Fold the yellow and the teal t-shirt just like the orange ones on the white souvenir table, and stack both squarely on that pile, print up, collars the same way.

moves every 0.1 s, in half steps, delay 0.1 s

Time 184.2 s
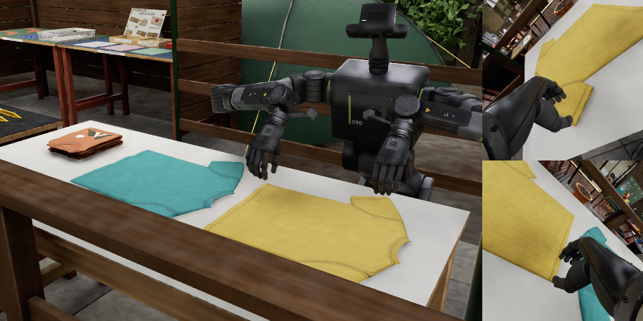C520 R519627579500600500444500417040t515519624i521574625m504575625r488575622l472577609e486593662 L596627557500600500555500584040t515481624i521426625m504426625r488425622l473423609e680586542

hold
hold
R501502502t500502500i500499500r500498500l500498500 L501502502
R501508502500498500500t500510499i500495500m500497500r500496500l500496500e500498503 L500508500
R503516503t500503500i500496500m500496500 L500516497
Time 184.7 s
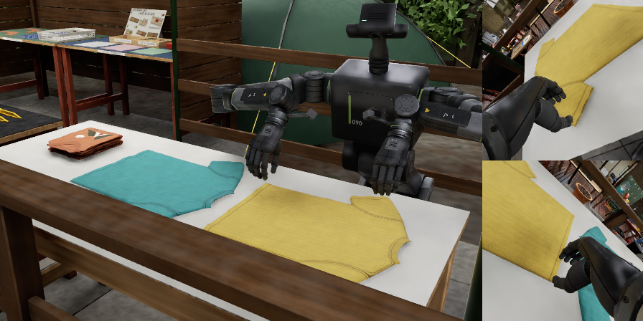C520 R519628579500600500445500417037t515522624i521573625m504574625r488573622l472575609e486593663 L595628556500600500555500584040t515481624i521426625m504426625r488425622l473423609e680587541

R503516503t500510498i500495499m500497499r500497500l500497500 L499518496
R504520502t500499501i500499500m500499500 L500520497
R504518502t500504500i500497500m500499500 L500518497
R504518502t501514496i500492498m500495499 L500516497
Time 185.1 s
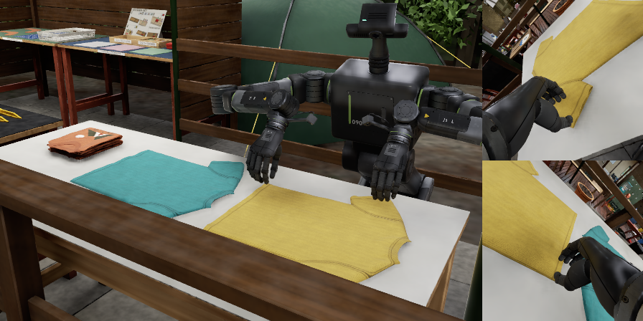C520 R520632579500600500445500416028t515527624i521569625m504571625r488570622l472572609e486594663 L595632556500600500555500584040t515481624i521426625m504426625r488425622l473423609e680589542

R503514503t500501500i500499500m500499500 L500512497
Rt500494501i500503501m500500501 L500506500
L500502500500502500500
hold
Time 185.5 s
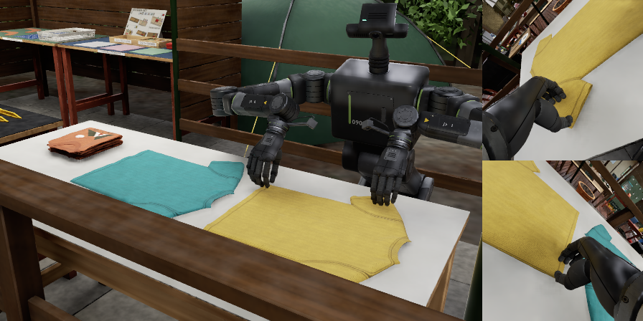C520 R520635579500600500445500416026t515528624i521568625m504570625r488570622l472572609e486596663 L595635555500600500555500584040t515481624i521426625m504426625r488425622l473423609e681590542

L501498502
hold
R501500502 L500498503
R501502502 L501502502
R501504502 L501504502
R501506502 L501506502
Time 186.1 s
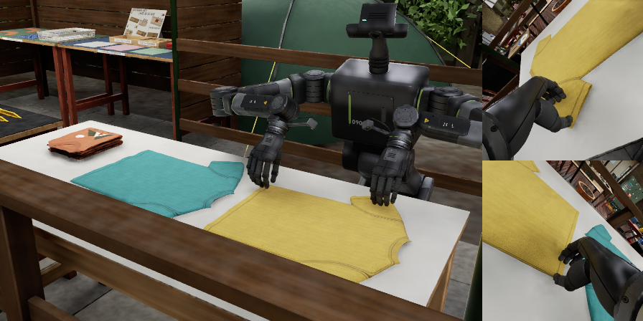C520 R520635579500600500445500416030t515525624i521569626m504570626r488570622l472572609e486596663 L595635555500600500556500583040t515481624i521426625m504426625r488425622l473423609e681590542

R501506502 L500506503
R501506502 L500506503
R501504502 L501504502
R501504502 L501504502
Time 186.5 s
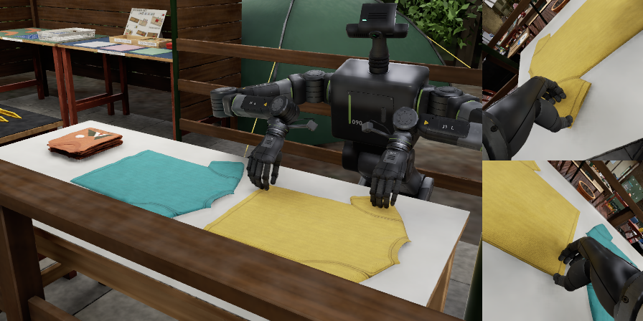C520 R520636579500600500445500416030t515525624i521569626m504570626r488570622l472572609e486597664 L595636555500600500556500583040t515481624i521426625m504426625r488425622l473423609e681591542

R501506502 L501506502
R500506500
Lt501500500m500499500
R501506502 L501504502
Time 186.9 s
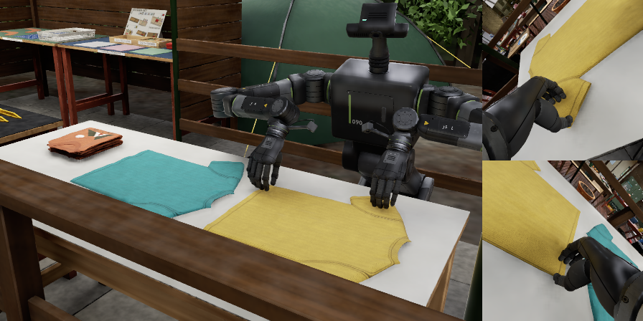C520 R520637579500600499445499416029t515525624i521569625m504569625r488570622l472572609e486597664 L595637555500600500556500583040t515481624i521426625m504426625r488425622l473423609e681592542

hold
Li501500501
Ri501501500
Lm499499501
Ri501502500m499501500 Li500499500
Lt500497501i500502500m500502501r500502500l500502500
L500504500t501494499i500505499m500501499r500507500l500507500
Ri500502501m500501501 L499504498t502482497i500511498m500505499l500507500
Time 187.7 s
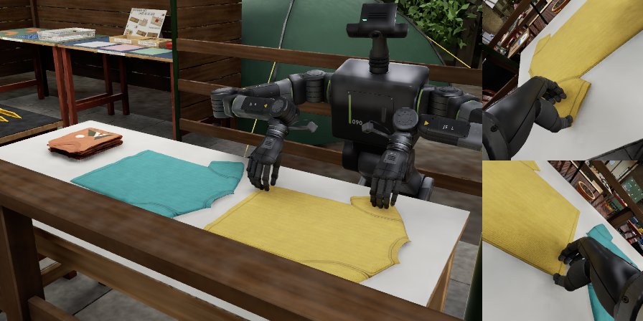C520 R520637579500600499445499416029t515525624i521569625m504569625r488570622l472572609e486597664 L595637555500600499556501583040t515481624i521426626m504426625r488426622l473423609e681592542

L497504497t503468490i499518495m500509497r500506500l500506500
R500504503t500502500i500500501m500499501r500497500l500497500 L496502495t504465486i499520494m501511497l500504500
R498504501t500507499i500498500m500499500r500494500l500494500 L496502495t503474489i499517495m501510498r500505500l500505500
R499504498t502521494i500490498m500495499 L497500497t502484493m500507499r500505500l500505500
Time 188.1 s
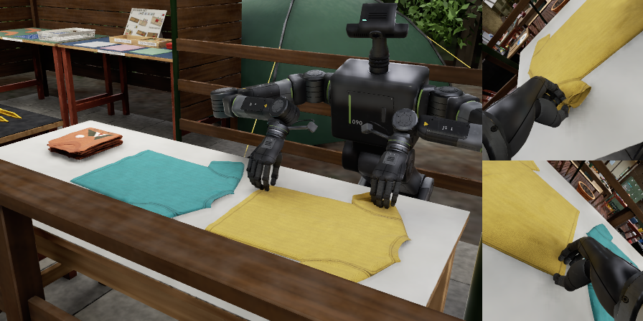C520 R520637579500600499445499416029t515525624i521568625m504569625r488570622l472572609e486597664 L594637554500600500556500583003t517456618i520441622m504435623r488433622l472431609e681592542

R499504498503500500500t503534487i499483494m501491497r500496500l500496500 L499502496i500514496m500505500r500506500l500505500
R497504497t504532485i499481493m501490497r500497500l500497500 L499504496t502484492i500516495m500505500r500505500l500505500
R497502497t502520490m500492498r500496500l500497500 L499504496t502485493r500505500l500505500
R496502495i500486495l501497500 L497504497t502483491i499517494m500504499r500504500l500504500
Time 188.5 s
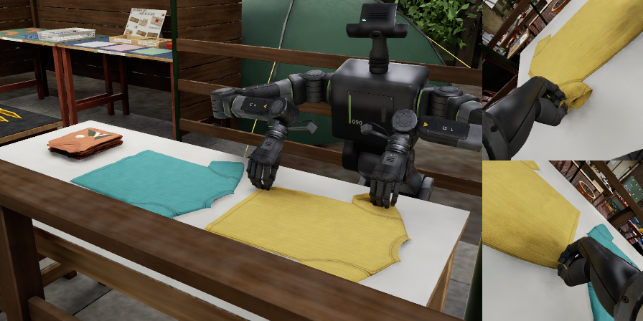C520 R520637578500600500445500416000t516546619i520560623m504561623r488564622l472566609e486597663 L594637553500600499556501583000t517454619i521441624m504442622r488440622l472437609e681592542

R496502495t503519490i500485495m500494498r500497500l501497500 L496504495t502481491i499518494m500504499r500504500l500504500
R495504497t503520489i500484494m501493498r500497500l500497500 L496504495t502480490i499519493m500504499
R495504497i499483494l500497500 L498504494t502477488i498520492m500504499r500502500l500502500
R495506497t502521489m500493498r500498500 Lt502476487i498521491m500505498r500502500l500502500
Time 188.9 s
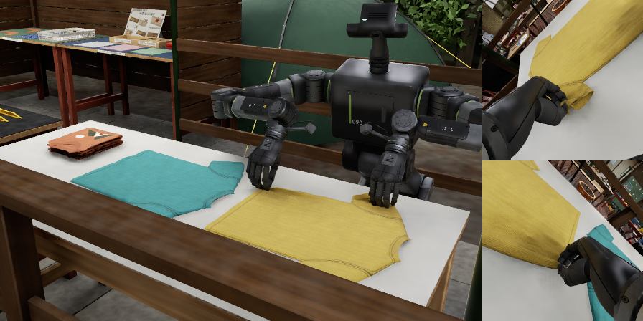C520 R519637577500600500445500416000t517546619i521560624m504560623r488560622l473562609e486597663 L593637552500600499556501583000t517455620i522442625m504445622r488444622l472442609e680592542

Ri499482494r500498500l500498500 L499506496t503476487r500502500l500502500
R497504500t503522488m500493497 Lr500502500
Rt503523488i499481493m501492497r500498500l500498500 L502504499i504522491m501506498
Rm501492497r500498500l500498500 Lt505475487
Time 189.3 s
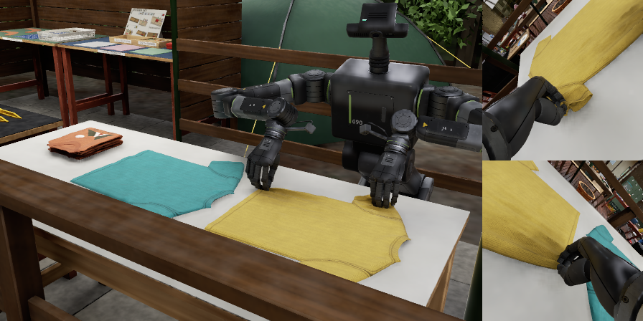C520 R518637577500600500445499416000t518546620i522559624m504558623r488557622l472559609e486598662 L592637551500600499556501583000t514454620i516441625m504445623r488447622l472445609e680592542

Rt502524487 Li503523491r500501500l500501500
Ri498480492m500492497r500498500l500498500 Lt504475486m500507497
Rt502525486 Lt504475486i501524490r500502500l501502500
Lt504474486i500525490m500507497
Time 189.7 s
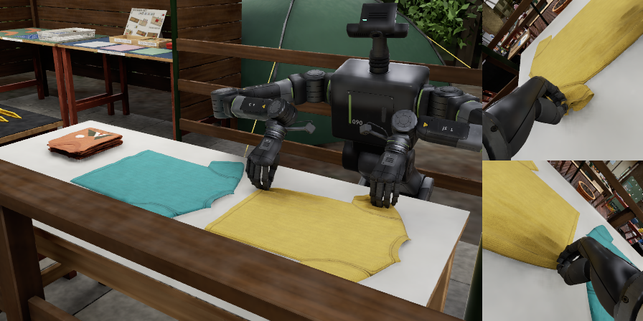C520 R518637577500600499445499416000t519546620i523559625m504555623r488554622l472556609e486597662 L593637551500600499556501583000t516454620i520441626m504446623r488448622l472446609e680592542

R501506502m500493498r500499500l500499500 Lm501507497
Rt501526486i496479492m500494498 Lt504473485r500501500l500501500
Rr500499500l500499500 Li499526489m501507497r500501500l500502500
Rt501527485i496478491m501494497r500498500l500498500 Lt503472484
Rm501493497 L500506503r500501500
R498504501503500497500t502528484 L500498503m500508496r500501500
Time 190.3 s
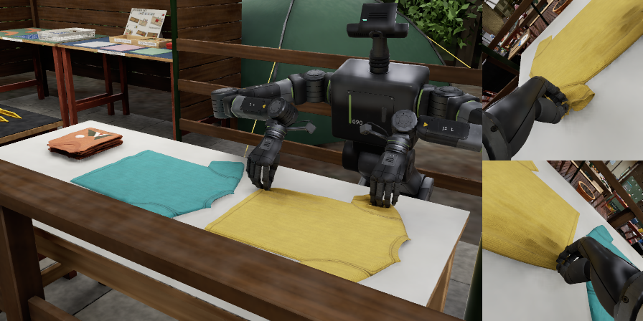C520 R519637577500600499445499416000t518546621i523559626m504554623r488553622l472554609e486597662 L593636551500600499555501583000t517454621i521442627m504447624r488450622l473449610e680592542

R498500501i497477490 L498490501504500499500i498526488l500501500
R497496500504500499500r500499500 L495480497t503471483m501508496r500501500
R499492498504500499500l500499500 L495472494503498497500
R499488498506500498500 L493468492503500497500
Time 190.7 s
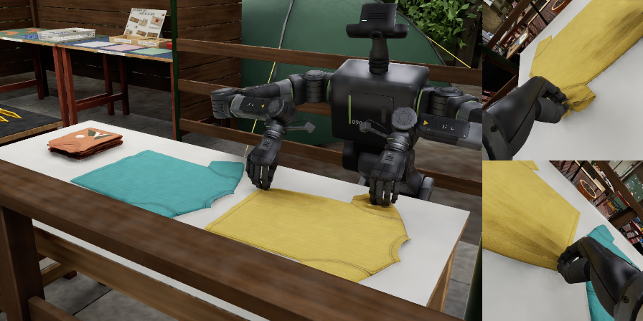C520 R518636576501600502445502416000t517547621i520560626m504554624r488551622l472553609e486597661 L592634550501600501555499583000t517454621i522442627m504448624r488451622l473450610e679590541

R497486497505500496500m501492496 L494466490503500497500
R496484495505500496500i500475490 L491464487504500499500
R495484494505500496500 L488466484
R495484491506500498500t503528484m500492496 L485464479503500497500
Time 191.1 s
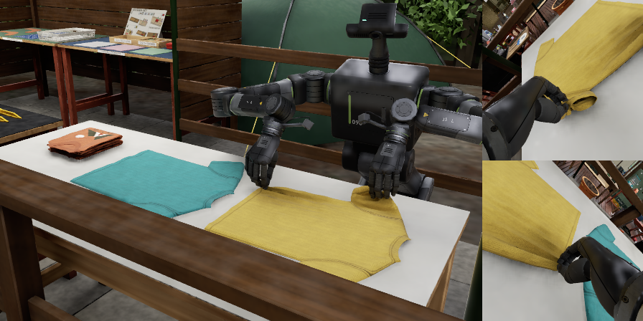C520 R517634575504600505445506416000t518546621i521559626m505553624r488551622l472553609e487595660 L590627547502600504555496583000t517454621i522442627m505448624r488451622l473450609e678587541

R495484491506500498500t503529483m500492496r500499500 L482464476503500497500
R494484490506500498500l500499500 L481464472505500496500
R492484488505500496500 L478466469506500498500
R492484488506500495500 L477468467506500498500
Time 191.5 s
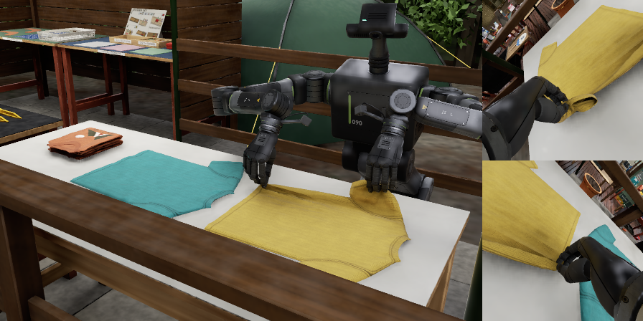C520 R516631573506599509446511417000t518547622i522559626m505553624r488550622l472552609e487594658 L586621543504600507555492583000t517454621i522442627m505448624r488451622l473450609e675585540

R491486489506500495500 L480474467505500496500e476482497
R492488488507500496500 L480476467505500496500
R492490488506500498500 L478480466505500496500
R494490490506500498500 L478484469506500498500
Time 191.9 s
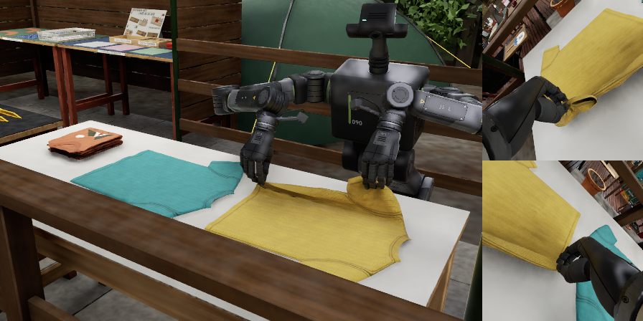C520 R515629571509599514446516417000t518547622i522559626m505553624r488550622l472552609e488592655 L582616536507599511555487583000t517454621i522442627m505448624r488451622l473450609e670581540

R492490491505500496500 L478486469506500498500
R495492491505500496500 L481486472505500496500
R495494494505500496500 L483490475503500497500
R497496497 L488494484
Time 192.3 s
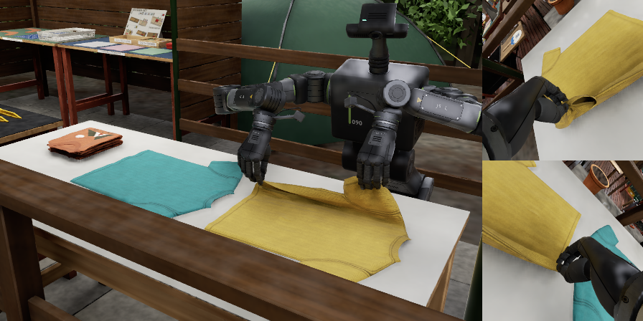C520 R513627569511598517447521418000t518547622i522559626m505553624r488550622l472552609e489591652 L578613530509598515554483582000t517454621i522442627m505448624r488451622l473450609e664580539

L495496494
L501496502500500500500
R501498502
L501498502
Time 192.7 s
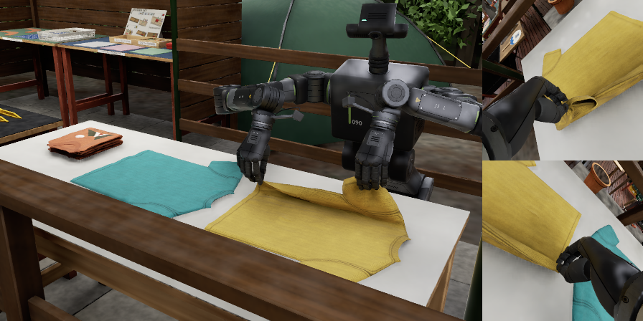C520 R513627568512598518447522418000t518547622i522559626m505553624r488550622l472552609e489591651 L576613528510598515554482582000t517454621i522442627m505448624r488451622l473450609e663580539

hold
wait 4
R497498497503500500500 L496500493502500499500
R495498491504500499500 L490500482503500497500
R491498487506500498500 L483504475505500496500
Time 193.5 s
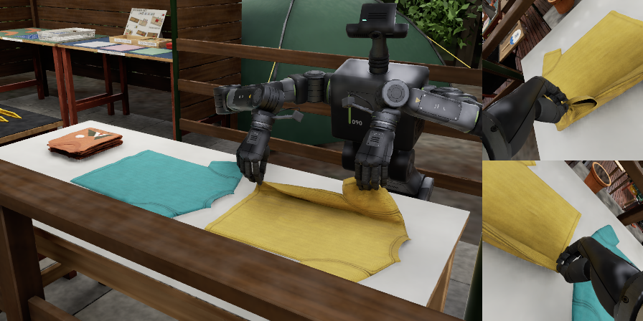C520 R513627568512597519447523418000t518547622i522559626m505553624r488550622l472552609e489591651 L576613527510598516554481582000t517454621i522442627m505448624r488451622l473450609e662580539

R490500485507502496500 L484506472
R488498486507502496500 L482508470503500497500
R490498485506500495500 L482510470505500496500
R490498485506500495500 L479514470506500495500
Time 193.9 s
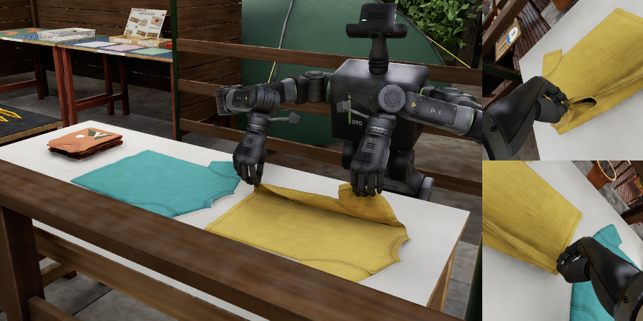C520 R510627565515596524447528420000t518547622i522559626m505553624r488550622l472552609e491591647 L572614521512597519554478581000t517454621i522442627m505448624r488451622l473450609e657580539

R490500485507500496500 L481518469505500496500
R493502485507500496500 L481520469506500498500e467502502
R492504488507500496500 L482522470506500498500
R494508490507500496500 L484524472505498496500
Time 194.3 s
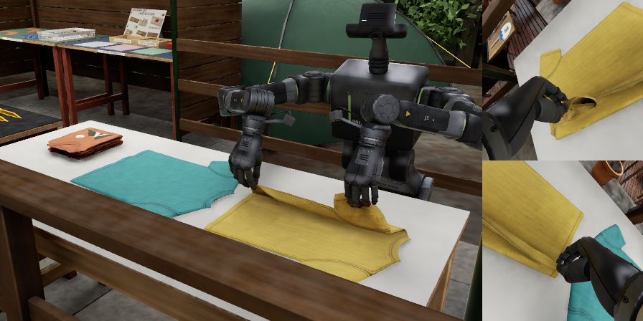C520 R509628561518594529448534422000t518547622i522559626m505553624r488550622l472552609e493590643 L568619515515596523553472580000t517454621i522442627m505448624r488451622l473450609e651581539

R492512491507500496500 L485530476505500496500
R495514491506500495500 L486532478505500496500
R495514494506500495500 L487532479
R498512494505500496500 L490532482503500497500
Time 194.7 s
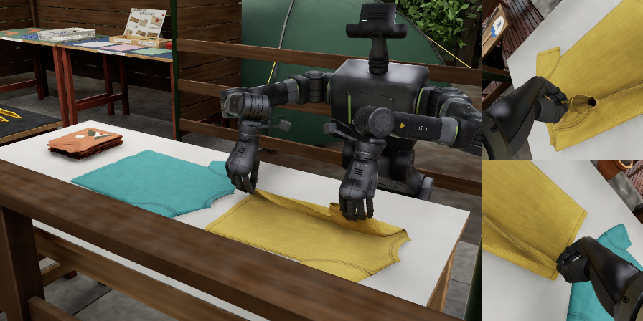C520 R507631559522592533449540424000t518547622i522559626m505553624r488550622l472552609e495591640 L565625509518595527552468579000t517454621i522442627m505448624r488451622l473450609e644583540

R497510497504500499500 L494526487504500499500
R499504498 L495514494
L499504498
R501498502
